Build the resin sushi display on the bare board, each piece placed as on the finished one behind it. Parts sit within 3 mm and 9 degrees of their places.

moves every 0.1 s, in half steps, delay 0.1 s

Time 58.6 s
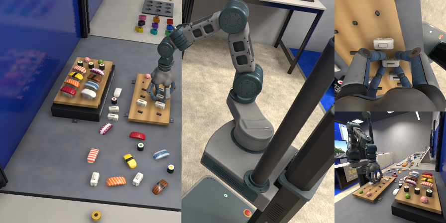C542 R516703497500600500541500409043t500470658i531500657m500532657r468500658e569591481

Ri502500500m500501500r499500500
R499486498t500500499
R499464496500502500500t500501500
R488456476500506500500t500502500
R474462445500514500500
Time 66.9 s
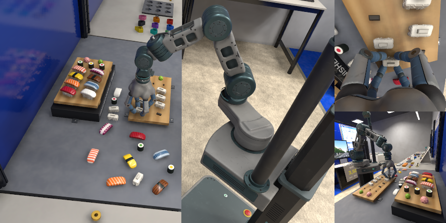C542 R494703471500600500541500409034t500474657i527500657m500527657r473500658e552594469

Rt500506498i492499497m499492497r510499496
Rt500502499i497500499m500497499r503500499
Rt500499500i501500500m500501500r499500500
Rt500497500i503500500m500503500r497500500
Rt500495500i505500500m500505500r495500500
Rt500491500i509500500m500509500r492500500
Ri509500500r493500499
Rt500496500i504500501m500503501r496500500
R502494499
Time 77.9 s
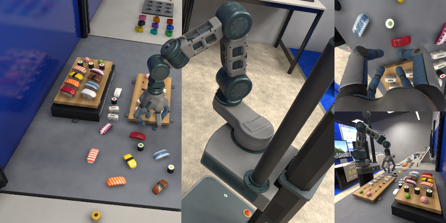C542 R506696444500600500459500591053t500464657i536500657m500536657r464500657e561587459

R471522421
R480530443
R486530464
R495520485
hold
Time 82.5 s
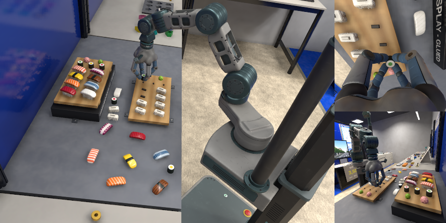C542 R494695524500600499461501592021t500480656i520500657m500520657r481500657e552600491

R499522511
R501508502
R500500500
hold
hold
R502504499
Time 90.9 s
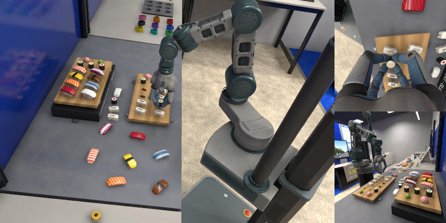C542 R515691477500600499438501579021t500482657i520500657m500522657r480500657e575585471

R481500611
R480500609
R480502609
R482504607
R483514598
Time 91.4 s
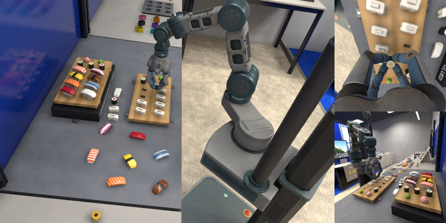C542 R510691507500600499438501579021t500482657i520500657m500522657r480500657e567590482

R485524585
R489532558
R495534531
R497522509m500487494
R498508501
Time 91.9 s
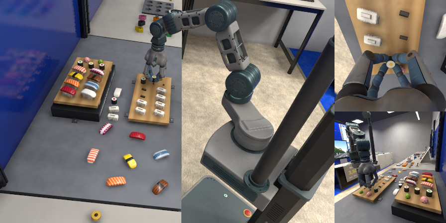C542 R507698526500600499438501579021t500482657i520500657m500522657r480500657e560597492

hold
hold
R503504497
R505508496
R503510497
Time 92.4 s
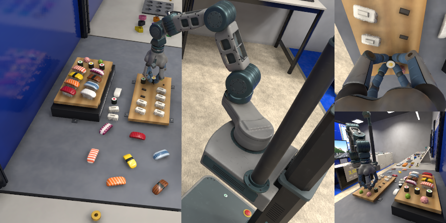C542 R507699526500600500438500579021t500482657i520500657m500522657r480500657e560597492

R502512499
R500512500
R500510500e502508506
R500506500
hold
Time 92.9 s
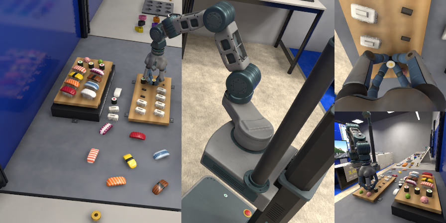C542 R507702525500600500438500579021t500482657i520500657m500522657r480500657e559598493

hold
Rt500506498i492500497m500490496r508501497
R500502500t500502499i497500499m500497499r503500499
Rt500499500i501500500m500501500r499500500
R500502500t500497500i503500500m500503500r497500500
Rt500495500i505500500m500505500r495500500
Rt500492500i507500500m500507500r493500500
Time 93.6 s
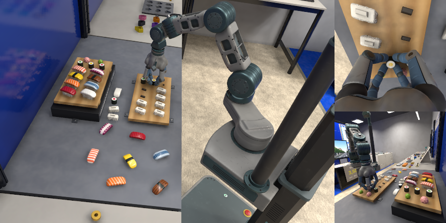C542 R508702526500600500438500579025t500480657i522500657m500524657r478500657e560599493

Ri505500500m500504500r495500500
Rm500501500
R500494500
R497476499
R489456493501498504500
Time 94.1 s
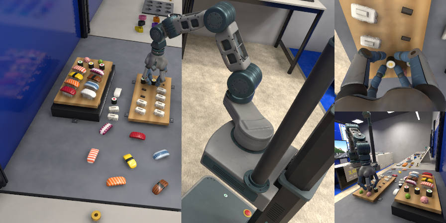C542 R508701525500600500438500579037t500472657i527500657m500528657r472500657e560599493

R464456472500498513500
R442468456500498519500
R456484468500498515500
R483494487
hold
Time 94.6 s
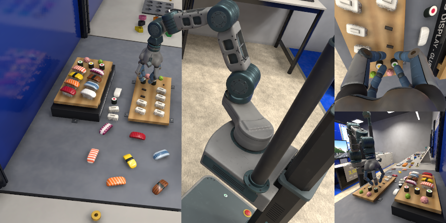C542 R498693519489599500437493578036t500472657i527500657m500528657r472500657e562595489

hold
hold
hold
R503500503
hold
hold
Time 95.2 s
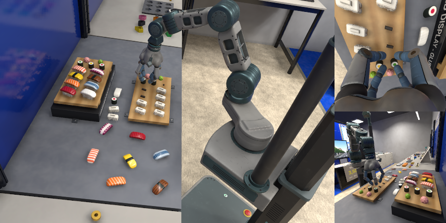C542 R498693519489599500437493578036t500472657i527500657m500528657r472500657e562595489

hold
R464500474502498514500t500504500i495500500m500496500r505500500
R428500447503496528500
R413500433503496535500i495500500m500496500
R413502433501496537500t500504500i495500500m500496500r505500500
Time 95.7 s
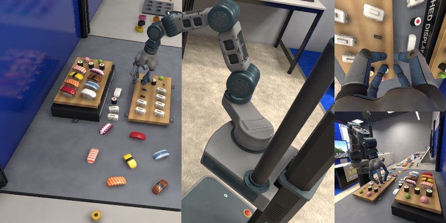C542 R488693512476597501437484576030t500476657i524500657m500525657r476500657e561594487

R414502435501496537500t500504500i495500500m500496500r505500500
R414502435503496537500t500504500i495500500m500496500
R422508441504496532500t500504500i495500500m500496500r505500500
R431516449502496527500t500504500i495500500m500496500r505500500
R450524461502498518500t500504500i495500500m500496500r505500500
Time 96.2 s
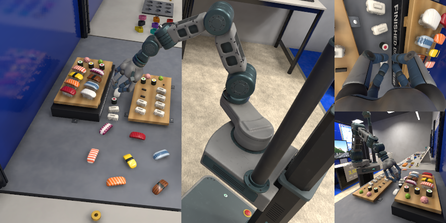C542 R466694495448585502443463573020t500481657i517500658m500520657r482500657e556595481

R467528475502498512500t500504500i495500500m500496500r505500500
R484518488t500504500i495500500m500496500r505500500
Rt500504500i495500500m500496500r505500500
Rt500504500i495500500m500496500r505500500
Rt500505500i494500500m500495500r505500500
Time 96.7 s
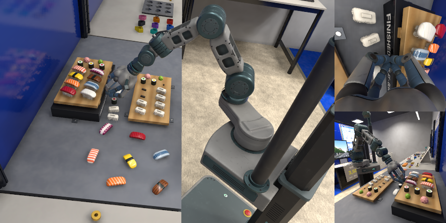C542 R459698491442581502445459572009t500487657i511500658m500514657r489500658e550598479

Rt500505500m500495500r506500500
R503506501501500502500t500506500m500494500
R502514499t500507499m500493499e501510504
R502520499498502501500t500505498i494500497m500495498r506500497
R502520499t500507496i491500495m500492496r509500495
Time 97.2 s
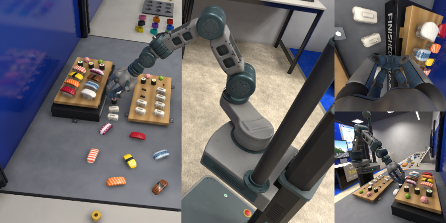C542 R459700491441581502445458573005t500489660i510500660m500513660r490500660e550599479

R501518497500500500500i492500496r508500496
R499514498t500508496i491500495m500491495r509500495
R504508499
R515502500t500509496i490500495m500490495r510500495
R523500501t500511495i486500493m500486494r514500493
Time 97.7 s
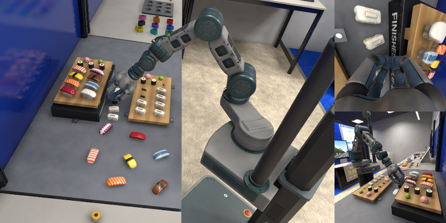C542 R460704491441581502446458573004t500489659i509500659m500512659r491500659e549600480

R525500500t500508496i490500495m500490495r510500495
R520498498
R510494499t500508496
R503486501t500509496m500490495
R500478500i488500494m500488495r512500494
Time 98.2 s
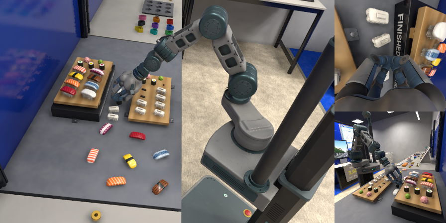C542 R465703490441581502446458573004t500489659i509500659m500512659r491500659e552598480

R500478500t500510495i487500493m500487494r513500493
R500486500t500511494i486500492m500486492r514500492
Rt500512493i484500491m500485491r516500491
R500500500t500513494i483500491m500484491r517500491
Rt500508497i491500496m500492496r509500496
Rt500507497i492500496r508500496
Rt500506496m500493496
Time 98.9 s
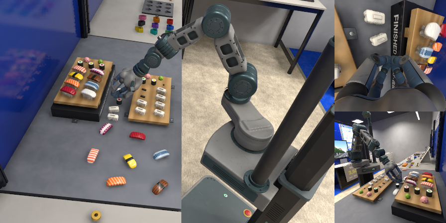C542 R465699490441581502446458573004t500489660i509500660m500512659r491500660e554597479

R499500498t500506496i493500495m500493496r507500495
Ri492500495m500492496r508500495
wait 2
R500482500499500498500t500506497i493500496m500493496r507500496
R501466502500500494500t500500498i499500497m500498497r501500497
R505466503498502482500t500489499i511500499m500509499r489500499
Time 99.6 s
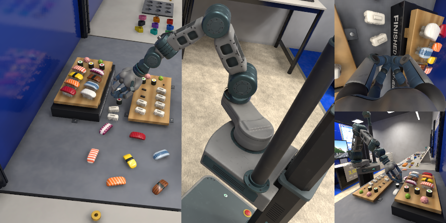C542 R465698490442581502445459573004t500489659i510500659m500512659r490500659e555596479

R509478501497504472500t500481499i520500499m500517499r480500499
R509494501496504468500i520500500m500517500r481500500
R509508501496504468500i513500500m500512500
R505518503498504467500m500505500
R502520499498504467500r498500500
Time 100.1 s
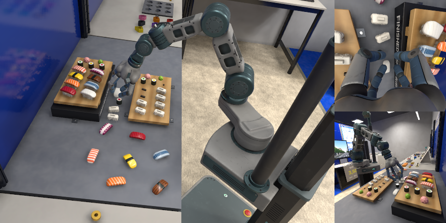C542 R468694491462593501439474575039t500470658i529500658m500528658r472500658e552595477

R500522500498504467500t500501500
R501522502500506466500
R498526501500506466500i499500500r501500500
R497526499499504471500t500501500m500499500
R500518500499502484500
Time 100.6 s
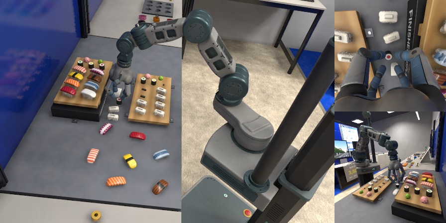C542 R469700491492600500438495578040t500470658i530500658m500530658r470500658e537603476

R502506499500500494500
hold
hold
R500514500
R502526499
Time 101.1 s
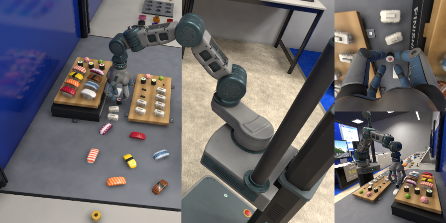C542 R469703491500600500438500579039t500471658i529500658m500529658r471500658e532606475

R502528499
R500522500
R500512500
hold
R500500500
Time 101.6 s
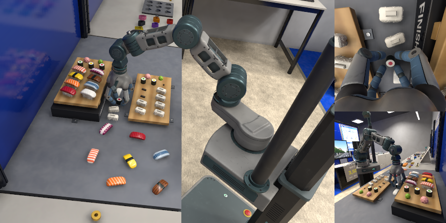C542 R469709491500600500438500579039t500471658i529500658m500529658r471500658e530609476

hold
Rt500505500i494500500m500495500r506500500
R500500500
R500502500t500505500m500495500
Rt500505500i494500500m500495500r506500500
Rt500505500i494500500m500495500r506500500
Rt500505500i494500500m500495500r506500500
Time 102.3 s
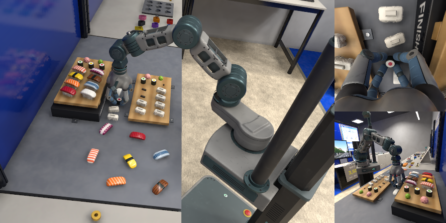C542 R469709491500600500438500579028t500477658i523500658m500523658r477500658e530609476

R500496500t500506500i499500500m500495500r501500500
R500482500t500503499i495500498m500496498r505500498
R505466503t500505497i490500495m500491495r510500495
R521450514t500508495i485500493m500486493r515500493
R540442527i486500493m500487493r513500493
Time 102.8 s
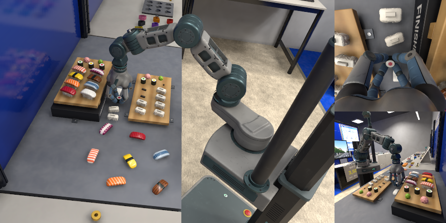C542 R469705491500600500438500579021t500480658i520500658m500521658r480500658e532607476

R560448544m500488494
R575460551i487500494
R583476557
R588488558
R588496558
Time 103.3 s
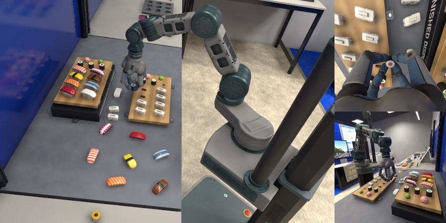C542 R486693502500600500438500579020t500481657i520500658m500520657r480500657e547597480

R587498560e564488530
R587500560
R586502559
R577510551
R567518544
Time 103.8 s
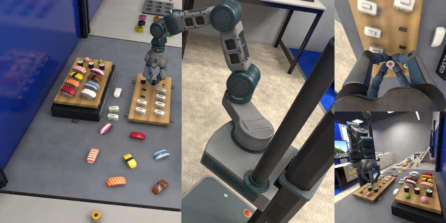C542 R509693518500600500438500579020t500481657i520500658m500520657r480500657e565593487

R546526532
R525528519
R509518508
hold
R500500500
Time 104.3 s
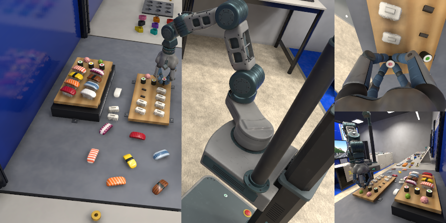C542 R520699526500600500438500579020t500481657i520500658m500520657r480500657e569593491

hold
R500502500
R501504497
R501506497
R500510500
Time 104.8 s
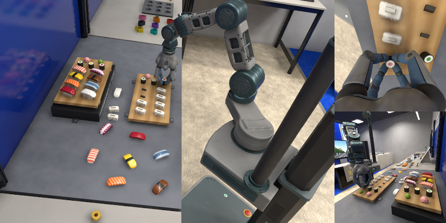C542 R520700525500600500438500579020t500481657i520500658m500520657r480500657e569593491

R500512500
R500512500
R500510500
R500506500
hold
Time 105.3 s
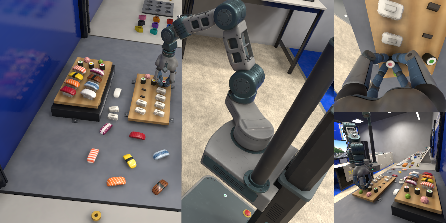C542 R520702525500600500438500579020t500481657i519500658m500520657r480500657e568594492

hold
Rt500503498i493500497m500494497r506500497
R500502500t500500501i501500500m500500501r500500501
Rt500498500i502500500m500502500r498500500
Rt500496500i504500500m500504500r496500500
Rt500490499i510500499m500510499r491500499
Rr491500500
Rt500494500i507500500m500506500r494500500
hold
R499486498
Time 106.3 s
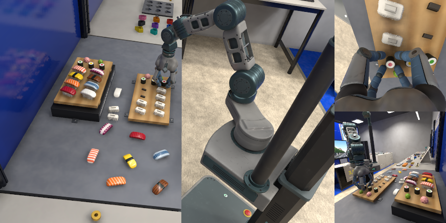C542 R520702525500600500438500579041t500470657i530500657m500530657r471500657e568594492

R499464496500498500500
R484454478500492500500
R461460450500482500500
R443476426500474500500i499500500
R435490414500468500500
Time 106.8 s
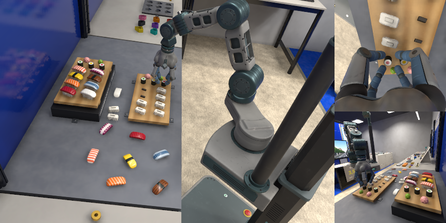C542 R516694520500600500433500575041t500470657i531500658m500530657r470500657e569592488

R436498413499466498500
R437500415500464500500
R438500419500462500500
R441500422500462500500
R442500424498462501500
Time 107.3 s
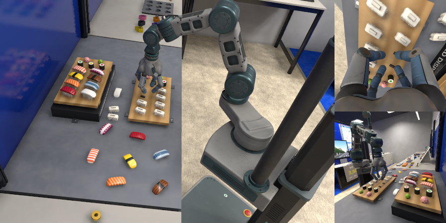C542 R499693497500600501413500549041t500470657i530500658m500530657r470500657e559592479

R442500424498462501500
R443500426500464500500
R443500426500464500500e461518470
R442500424501462502500
R443500422501462502500
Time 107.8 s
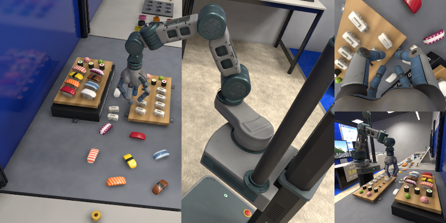C542 R484693477501600500401501517041t500470657i530500658m500530657r470500657e547595470

R440502416500464500500
R437508415498464501500
R439516421498468501500
R446528431500474500500
R460536446501478502500
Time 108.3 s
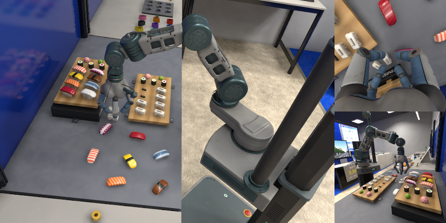C542 R468695455501600500401501483041t500470657i530500658m500530657r470500657e534601459

R475538468501484502500
R487528485
R496514495498498501500
R499504498
hold
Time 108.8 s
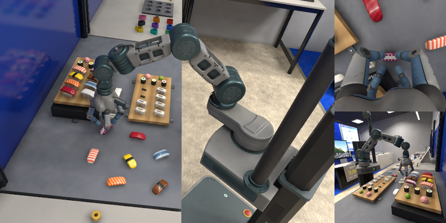C542 R461703447500600500404500471041t500470657i530500658m500530657r470500657e526607454

hold
R501502502501498502500t500490500i511500500m500510500r489500500
R503506501
R503518501t500491500
R500528500
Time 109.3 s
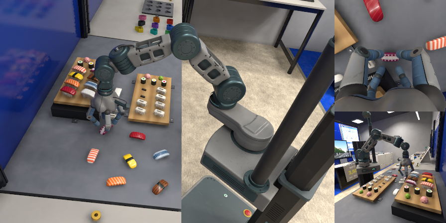C542 R461703447499600500405499470054t500463657i536500658m500536657r464500658e526607454

R500528500
R503524501
R501516502
R500506500
hold
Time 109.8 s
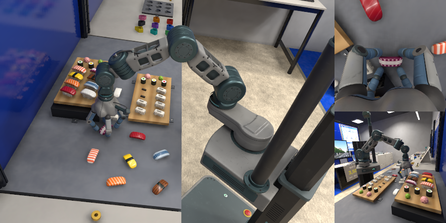C542 R461710447500600500405500470061t500460657i540500658m500540657r459500658e524609454

hold
R500500500t500504500i495500500m500495500r505500500
R500502500
Rt500504500i495500500r505500500
Rt500504500i495500500m500495500r505500500
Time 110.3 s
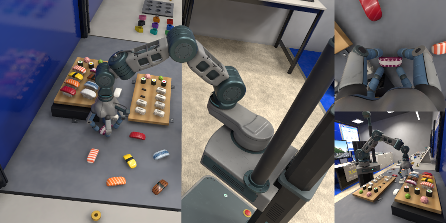C542 R461710447499600500405499470056t500462657i538500658m500537657r462500658e524609454

Rt500504500i495500500m500495500r505500500
Rt500504500i495500500m500495500r505500500
Rt500504500i495500500m500495500r505500500
R501496502t500502500i499500500m500500499r501500500
R501480502t500502499i495500498m500495498r505500498
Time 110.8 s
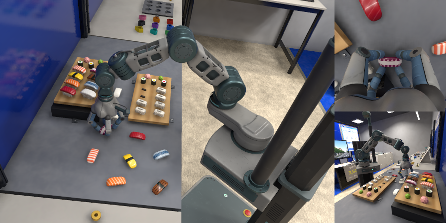C542 R461710447499600500405499470046t500467657i532500658m500532658r468500658e524610454

R504462505500504500500t500505498i490500496m500490496r510500496
R516444518500516500500t500507497i486500495m500486495r513500495
R532436536500528500500i487500495
R546444550500534500500m500488496
R551458559500536500500
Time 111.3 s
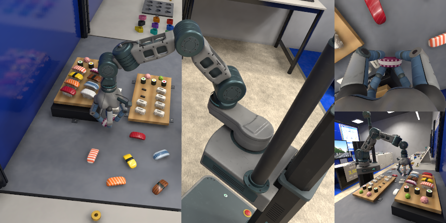C542 R465699451499600500402499481043t500468657i531500657m500531657r469500657e531603456

R551472559499538498500
R552482557499538498500
R551492555499538498500e545486534
R549496556500538500500
R547498556500538500500
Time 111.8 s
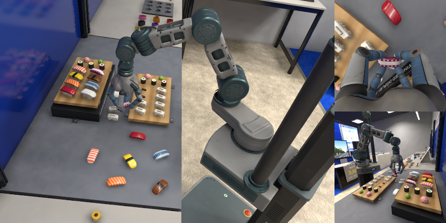C542 R478692466499600500401499516043t500468657i531500657m500531657r469500657e544596465

R546500552499538498500
R547500554499538498500
R547500554499538498500
R549500554500538500500
R549500554502538499500
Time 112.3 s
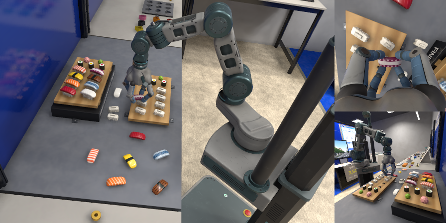C542 R491692481500600500413500550043t500468657i531500657m500531657r469500657e554592472

R550498557502538499500
R550500557500538500500
R553500561500538500500
R556500564499536498500
R556502564499534498500
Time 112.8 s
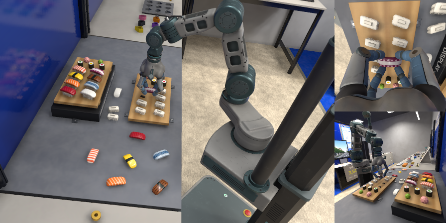C542 R505692497499600501437499577043t500468657i531500657m500531657r469500657e564590478

R556508562500532500500
R542518547500524500500
R526524529500514500500
R511518513
hold
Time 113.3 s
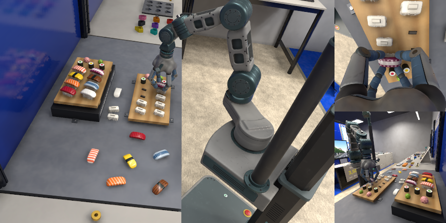C542 R517695510500600500458500591043t500468657i531500657m500531657r469500657e570589483

hold
hold
hold
hold
R499504498
R497508499
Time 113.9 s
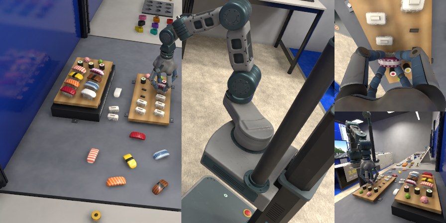C542 R517696511500600500458500591043t500468657i531500657m500531657r469500657e570590484

R497510499
R498512501
R500512500
R500510500
R500506500
